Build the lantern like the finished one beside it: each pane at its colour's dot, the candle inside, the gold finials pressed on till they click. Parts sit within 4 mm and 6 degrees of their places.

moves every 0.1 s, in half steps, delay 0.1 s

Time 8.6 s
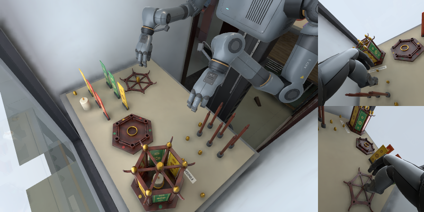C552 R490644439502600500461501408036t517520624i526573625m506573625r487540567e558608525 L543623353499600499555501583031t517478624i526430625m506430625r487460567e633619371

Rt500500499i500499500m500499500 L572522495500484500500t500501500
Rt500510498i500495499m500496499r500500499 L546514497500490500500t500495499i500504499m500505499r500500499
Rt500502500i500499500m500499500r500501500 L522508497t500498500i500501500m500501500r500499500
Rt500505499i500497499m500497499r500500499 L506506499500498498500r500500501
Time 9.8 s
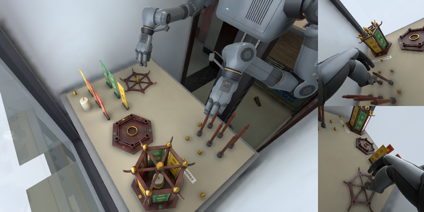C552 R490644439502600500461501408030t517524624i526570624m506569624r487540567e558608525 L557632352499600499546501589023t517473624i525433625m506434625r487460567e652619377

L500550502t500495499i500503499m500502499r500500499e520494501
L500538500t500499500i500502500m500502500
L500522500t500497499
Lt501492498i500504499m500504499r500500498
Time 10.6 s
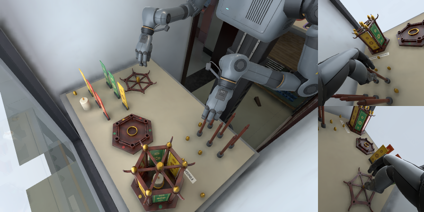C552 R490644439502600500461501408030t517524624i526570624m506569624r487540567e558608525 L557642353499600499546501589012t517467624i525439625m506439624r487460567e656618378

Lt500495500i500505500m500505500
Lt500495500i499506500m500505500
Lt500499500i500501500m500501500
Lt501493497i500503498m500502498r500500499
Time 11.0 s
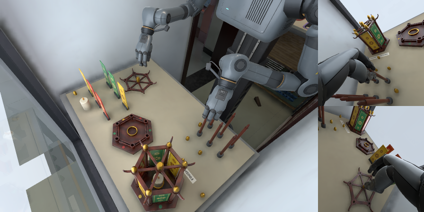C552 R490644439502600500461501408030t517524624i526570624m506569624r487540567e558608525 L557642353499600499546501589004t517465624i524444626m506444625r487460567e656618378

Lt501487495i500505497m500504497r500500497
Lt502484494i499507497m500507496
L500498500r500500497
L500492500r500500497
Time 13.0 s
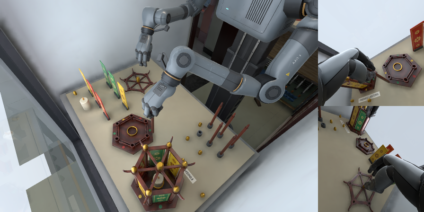C552 R490644439502600500461501408030t517524624i526570624m506569624r487540567e558608525 L500628347499600499571501570002t517462623i524444624m506443624r486458556e604610361

L395494488500516502500e425434473
L395494488498516502500e425424475
L399498490499516504500e427420485
L407504488501514504500e430424505
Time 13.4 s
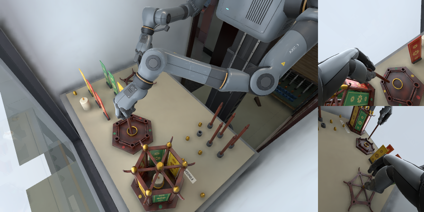C552 R490644439502600500461501408030t517524624i526570624m506569624r487540567e558608525 L475627343498600499580502560002t517462623i524444624m506443624r486458556e587595355

L431510489501510504500e444446519
L458516492500508502500e467472521
L483514497e486490512
L496508499
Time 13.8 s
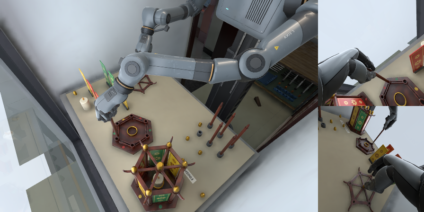C552 R490644439502600500461501408030t517524624i526570624m506569624r487540567e558608525 L461629342498600500584502554002t517462623i524444624m506443624r486458556e575582358

hold
L500504500
hold
hold
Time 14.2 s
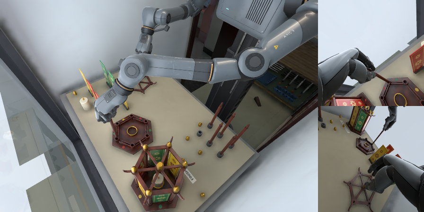C552 R490644439502600500461501408030t517524624i526570624m506569624r487540567e558608525 L461630341497600499584503554002t517462623i524444624m506443624r486458556e574582359

hold
hold
L502500498t501487496m500507497r500499500
L501502496498500502500
L501506496
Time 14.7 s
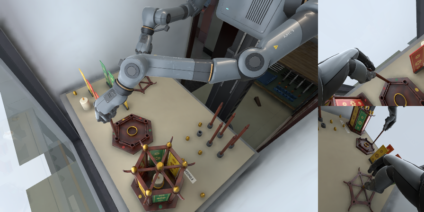C552 R490644439502600500461501408030t517524624i526570624m506569624r487540567e558608525 L461630341497600499584503554002t517462623i524444624m506443624r486458556e574582359

L502510498
L502510498
L500510500
L500510500
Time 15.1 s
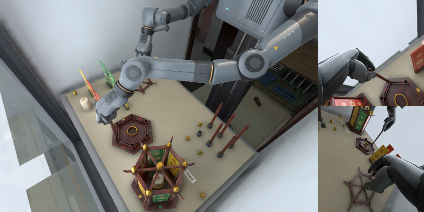C552 R490644439502600500461501408030t517524624i526570624m506569624r487540567e558608525 L461632341496600499584504554002t517462623i524444624m506443624r486457556e575583359

L502512500
L500500500
hold
hold
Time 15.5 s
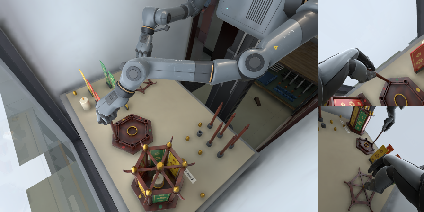C552 R491644439502600500461501408030t517524624i526570624m506569624r487540567e558608525 L462632341496600499584504554002t517462623i524444624m506443624r486457556e575583359

hold
hold
hold
L500496500
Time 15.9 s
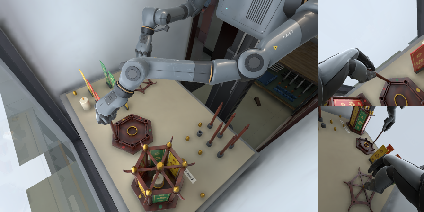C552 R490644439502600500461501408030t517524624i526570624m506569624r487540567e558608525 L461632341496600499584504554002t517462623i524444624m506443624r486457556e575583359

L500490500500500498500
L500490500497500496500
L500496500497500496500
hold
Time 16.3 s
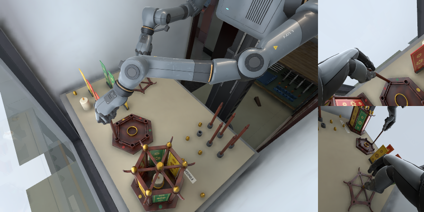C552 R490644439502600500461501408030t517524624i526570624m506569624r487540567e558608525 L461631341497600498584503554002t517462623i524444624m506443624r486457556e574582359

hold
L500500500
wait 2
L500502500
L502508500
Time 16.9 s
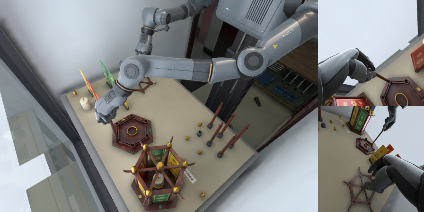C552 R490644439502600500461501408030t517524624i526570624m506569624r487540567e558608525 L461631341498600497584503554002t517462623i524444624m506443624r486457556e574582360

L502510500
L502510500
L500510500
L500512500
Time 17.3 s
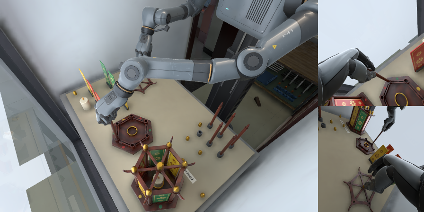C552 R490644439502600500461501408030t517524624i526570624m506569624r487540567e558608525 L461633341498600498584503554002t517462623i524444624m506443624r486457556e574582360

L500510500
L502510500
L502510500
L500510500
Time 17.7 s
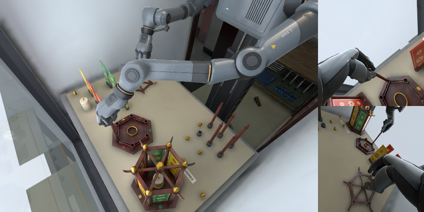C552 R490644439502600500461501408030t517524624i526570624m506569624r487540567e558608525 L461635341498600497584503554002t517462623i524444624m506443624r486457556e574583361

L500510500
L500510500
L500508500
hold
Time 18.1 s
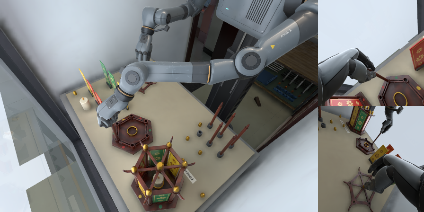C552 R490644439502600500461501408030t517524624i526570624m506569624r487540567e558608525 L461638341498600497584503554002t517462623i524444624m506443624r486457556e573583362

L502500500
hold
hold
L500500500m500508496
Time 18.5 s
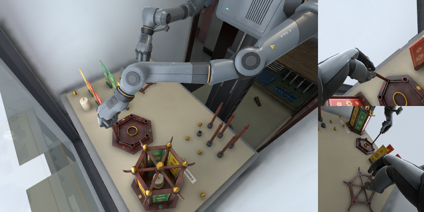C552 R490644439502600500461501408030t517524624i526570624m506569624r487540567e558608525 L462638341498600497584503554002t517462623i524444624m506443624r486457556e573583362

Lt501490497i500505498m500506497
Lt500497499i500502499m500502499
Lt500501500i500499500m500499500
Lt500501500i500499500m500499500
Lt500501500i500498500m500498500
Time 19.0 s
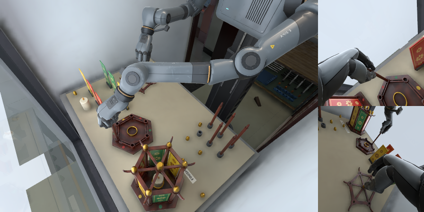C552 R490644439502600500461501408030t517524624i526570624m506569624r487540567e558608525 L462638341498600497584503554004t517463623i524443624m506442624r486457556e573583362

Lt500502500i500498500m500498500
Lt500503500i500496500m500496500
hold
Lt500502500m500499500r500501503
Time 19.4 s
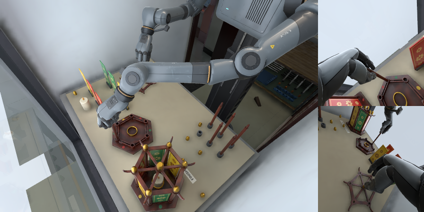C552 R490644439502600500461501408030t517524624i526570624m506569624r487540567e558608525 L462638341498600497584503554010t517466623i525440624m506439624r486457556e573583362

Lt500502500r500501505
L500496500i500499500r500501505
L500480500r500501505
L500458500r500501505
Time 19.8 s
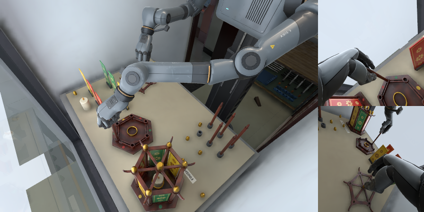C552 R490644439502600500461501408030t517524624i526570624m506569624r487540567e558608525 L462638341498600498584503554013t516468623i525438624m506438624r487458561e573583362

L500438500r500501504
L500422500r500501503
L500416500
L500418500t500503500i500497500m500497500
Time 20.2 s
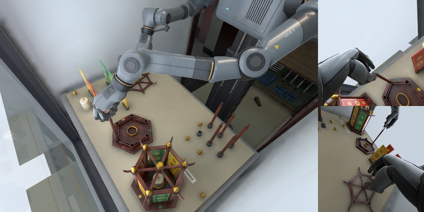C552 R490644439502600500461501408030t517524624i526570624m506569624r487540567e558608525 L462623341498600497584503554014t516468623i525438624m506438624r487460566e574581358

L500434500t500506500i501494500m500494500
L500452500m500494500
L500474500
hold
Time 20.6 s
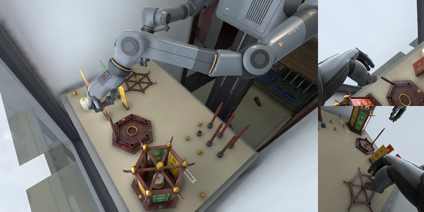C552 R490644439502600500461501408030t517524624i526570624m506569624r487540567e558608525 L461610341498600497584503554024t516473623i525432624m506433624r487460567e573577356

hold
hold
hold
hold
L502504502
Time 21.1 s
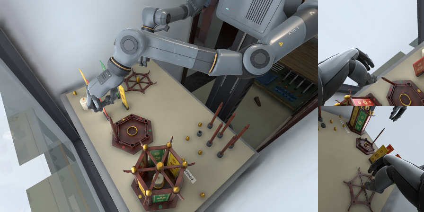C552 R490644439502600500461501408030t517524624i526570624m506569624r487540567e558608525 L462610341498600498584503554026t516474623i525432624m506432624r487460567e573577356

L511514504500500498500
L520526509
L528534512502498498500
L539542514504498497500
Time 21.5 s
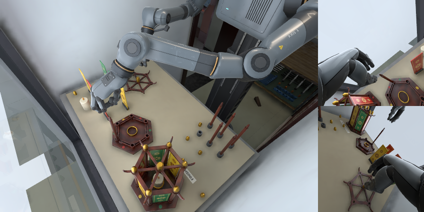C552 R490644439502600500461501408030t517524624i526570624m506569624r487540567e558608525 L464614342499600497584502554026t516474623i525432624m506432624r487460567e575580355

L549546516504496497500e541558504
L562548519504494497500e548568511
L572548517504492497500e557570513
L581544511502488500500e567570516
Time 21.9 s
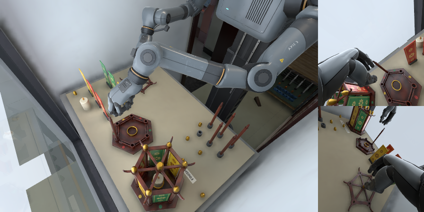C552 R490644439502600500461501408030t517524624i526570624m506569624r487540567e558608525 L476624346501600500582499557026t516474623i525432624m506432624r487460567e584592356

L592540508502484500500e574570521
L604534502504480499500e581568528
L612526494504476499500e588564533
L620516489502474500500e591556538
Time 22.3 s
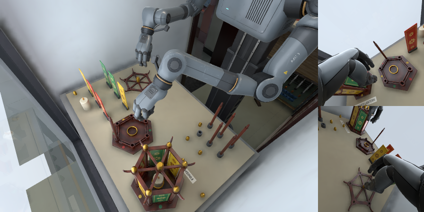C552 R490644439502600500461501408030t517524624i526570624m506569624r487540567e558608525 L497632348500600503574498567026t516474623i525432624m506432624r487460567e600607360

L627510486500470500500e594548544
L633502481500468500500e594540546
L634496479498466500500e591530548
L632492479498466498500e585522549
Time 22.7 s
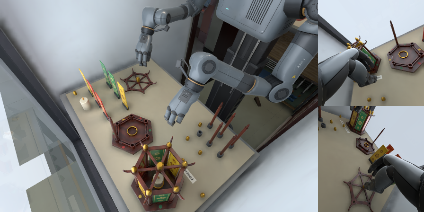C552 R490644439502600500461501408030t517524624i526570624m506569624r487540567e558608525 L525633344497600503557499582026t516474623i525432624m506432624r487460567e621618370

L627488482497466496500e578514546
L617484485497468496500e570506544
L605482487497472496500e559502539
L590482490497476496500e550498533
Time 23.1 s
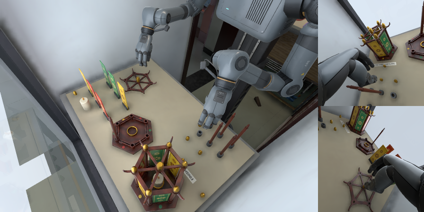C552 R490644439502600500461501408030t517524624i526570624m506569624r487540567e558608525 L552630341497600501535501594026t516474623i525432624m506432624r487460567e639621381

L572486493497480496500e539498526
L552490496497486496500
L530494497500492498500
L512496498
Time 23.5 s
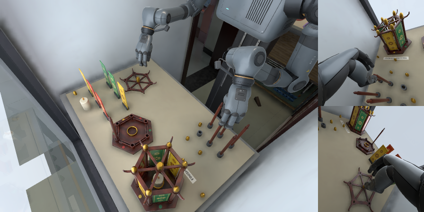C552 R490644439502600500461501408030t517524624i526570624m506569624r487540567e558608525 L566627339499600499522502597026t516474623i525432624m506432624r487460567e649621387

hold
hold
L500516502
L501534504498498500500t500497500i500502500m500503500
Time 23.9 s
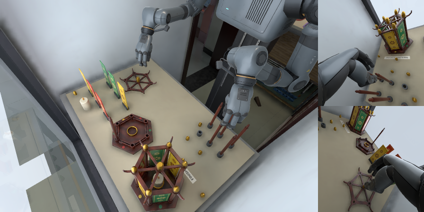C552 R490644439502600500461501408030t517524624i526570624m506569624r487540567e558608525 L567627339499600499522501598026t516474623i525432624m506432624r487460567e649621387

L501548504t500495500i500504500m500505500
L500552502m500505500
L502548500t500499500i500501500m500501500
L500538500t501496499i500501500m500502499r500500499
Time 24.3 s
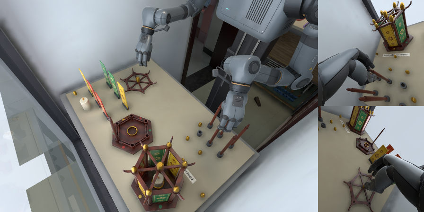C552 R490644439502600500461501408030t517524624i526570624m506569624r487540567e558608525 L567638340499600498521502598017t517470623i525435624m506437625r487460567e654620390

L500520500t500499500m500501500r500500501
L500506500t500498500r500500499
Lt501493498i500504499m500504499r500500498
Lt500499500i500501500m500502500r500499500
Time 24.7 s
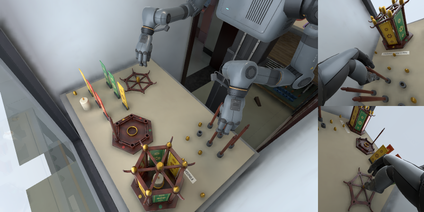C552 R490644439502600500461501408030t517524624i526570624m506569624r487540567e558608525 L567642340499600498521502598014t517468623i525436624m506438624r487460566e655619391

Lt500498501i500503501m500504501r500500501
Li500502501m500503501
Lt500497500i500505500m500505500
Lt500495500i499506500m500506500
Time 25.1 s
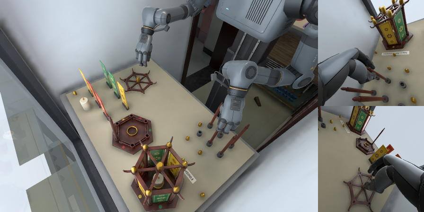C552 R490644439502600500461501408030t517524624i526570624m506569624r487540567e558608525 L567642340499600498521502598008t517465624i525440625m506442625r487460567e655620391

Lt500497500i499506500m500506500
Lt500497499i500502499m500501499
Lt501490496i500504497m500502497r500500498
Lt502484494i500506497m500504496r500500497
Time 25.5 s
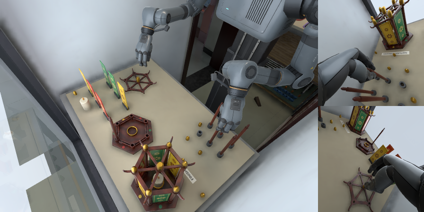C552 R490644439502600500461501408030t517524624i526570624m506569624r487540567e558608525 L567641340499600498521502598004t517464624i524442625m506446625r487460567e655620391

Lt502485494i499507497m500506497r500500497
Lt502486495i499509497r500500497
L500498500r500500497
L500492500r500500497
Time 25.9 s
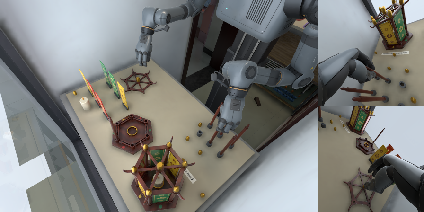C552 R490644439502600500461501408030t517524624i526570624m506569624r487540567e558608525 L567642340499600498521502598001t517461623i525441625m506446624r487460563e655620391

L500478500r500500497
L500462500
L492456501500504500500r500499497
L479456505500510500500
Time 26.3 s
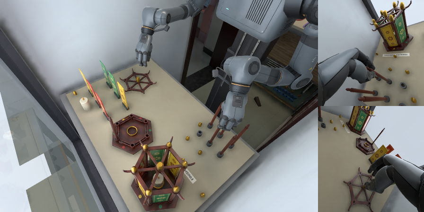C552 R490644439502600500461501408030t517524624i526570624m506569624r487540567e558608525 L567636340499600498521502598001t517461623i525441625m506446624r487460559e654620391

L449466510500516500500e452508467
L419476515500520500500r500499499e431508462
L400488520500522500500e424504455
L394496521500520500500e424496445
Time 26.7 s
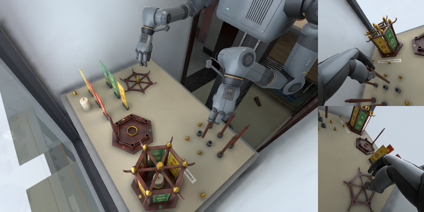C552 R490644439502600500461501408030t517524624i526570624m506569624r487540567e558608525 L554629342498600498534502594001t517461623i525441625m506447624r487458557e644622385

L394498521500520500500e423492451
L394496521500520502500e424486453
L394498521500522502500e425480451
L394498521500522502500e427476459
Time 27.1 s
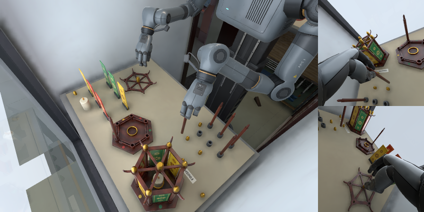C552 R490644439502600500461501408030t517524624i526570624m506569624r487540567e558608525 L530628347499600498548502588001t517461623i525441625m506447624r487458557e626620374

L394498521500520502500e427468459
L394498521500520502500e425464461
L394498521500520502500e427456461
L394498523500522502500e427448461
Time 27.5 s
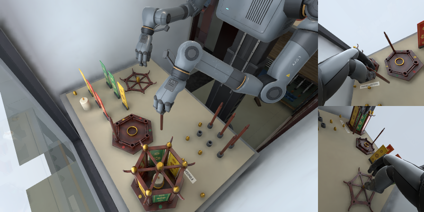C552 R490644439502600500461501408030t517524624i526570624m506569624r487540567e558608525 L507628351499600498561502579001t517461623i525441625m506447624r487458557e610613364

L394498521500522502500e426442465
L394498521503520504500e425438473
L392496521503520504500e424430482
L394494521500520502500e423428498
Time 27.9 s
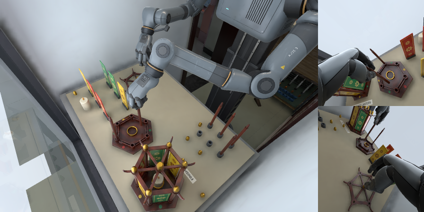C552 R490644439502600500461501408030t517524624i526570624m506569624r487540567e558608525 L484628356498600498572503569001t517461623i525441625m506447624r487458557e592600357

L398498518500520502500e427438522
L406504519501520504500e433448539
L431510515501516504500i499510496m500503498r500499500
L459514509501512504500
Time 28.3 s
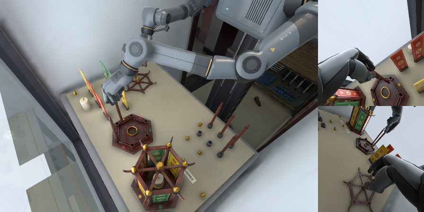C552 R490644439502600500461501408030t517524624i526570624m506569624r487540567e558608525 L462628360497600498582503558001t517461623i525441625m506447624r487458557e576586361

L482514503
hold
L502504498
L500504500
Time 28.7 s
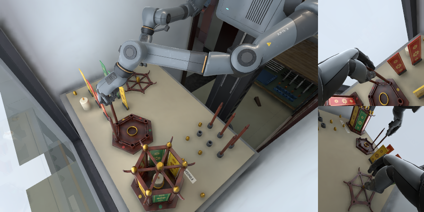C552 R490644439502600500461501408030t517524624i526570624m506569624r487540567e558608525 L459630360496600499584504554001t517461623i525442624m506446623r486457557e572583365

hold
hold
hold
L502500500
hold
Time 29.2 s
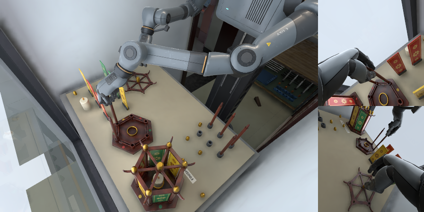C552 R490644439502600500461501408030t517524624i526570624m506569624r487540567e558608525 L459630360496600499584504555001t517461623i525442624m506446623r486457557e572583365

L504502497
L505506495500500502500
L505510495
L504510497500500502500
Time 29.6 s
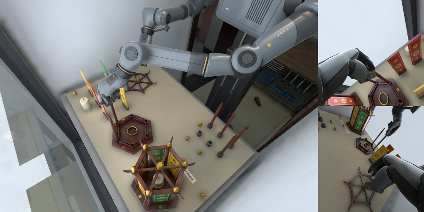C552 R490644439502600500461501408030t517524624i526570624m506569624r487540567e558608525 L459631360495600499584505555001t517461623i525442624m506446623r486457557e573584364

L500508500
L500510502
L500512502
L500512500
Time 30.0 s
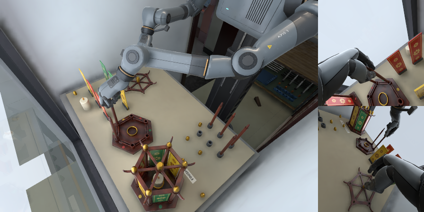C552 R490644439502600500461501408030t517524624i526570624m506569624r487540567e558608525 L460633360494600499584505554001t517461623i525442624m506446623r486457557e574585364

L500510500
L502510500
L502510500m500503499
L500510500
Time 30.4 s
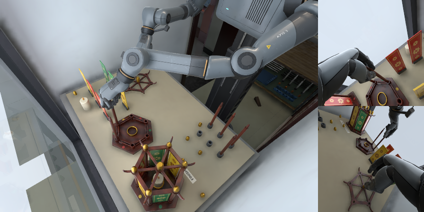C552 R490644439502600500461501408030t517524624i526570624m506569624r487540567e558608525 L460636360495600499584505555001t517461623i525442624m506446623r486457557e574586365

L500510500
L500510500
hold
hold
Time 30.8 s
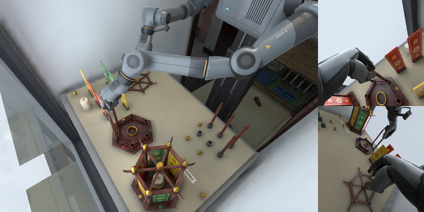C552 R490644439502600500461501408030t517524624i526570624m506569624r487540567e558608525 L460638360495600499584505555001t517461623i525442624m506446624r486457557e573586366

hold
Lt501494498i500505498m500501499
Lt500501500i500501500m500501500
Li500499500m500499500
Lt500501500i500499500m500498500
Lt500501500i500498500m500497500
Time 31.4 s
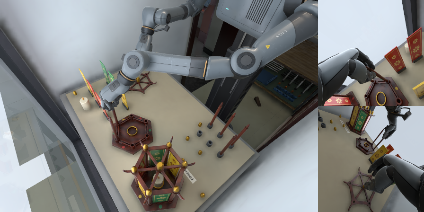C552 R490644439502600500461501408030t517524624i526570624m506569624r487540567e558608525 L460638360495600499584505555004t517463623i525440625m506446624r486457557e573586366

Lt500502500i500498500m500497500
Lt500503500i500497500m500497500
Li500498500m500497500r500500501
Lt500502500i500501500m500496501r500501505
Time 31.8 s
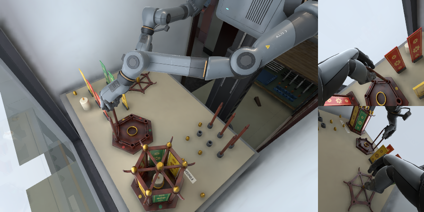C552 R490644439502600500461501408030t517524624i526570624m506569624r487540567e558608525 L460638360495600499584505555010t517466623i525437625m506442624r486457557e573586366

Lt500502501i500501500
Lr500501505
Lt500501500m500499500r500501505
Lr500501504
